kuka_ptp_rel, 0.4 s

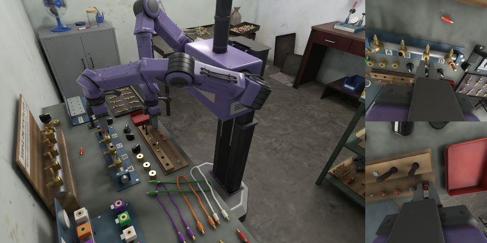R joints 144 6 30 132 -43 -33 78, 341 -104 867, 0 0 -100, 1 -100 0, 16. L joints 118 -15 40 49 -3 -89 68, 576 -57 976, -1 0 -100, 0 -100 0, 11. Torso joints 727. Base. Camera 629 733 1548, -38 -70 -61, -88 48 -1

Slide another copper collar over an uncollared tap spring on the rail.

R: PTP_REL {A1 -0.04, A2 0.02, A3 0.00, A4 -0.06, A5 0.03, A6 -0.05, A7 -0.03}
R: GRIP(0.3)
L: PTP_REL {A1 -1.11, A2 -0.22, A3 -0.63, A4 0.22, A5 -0.82, A6 1.67, A7 -0.59}
L: GRIP(0.3)
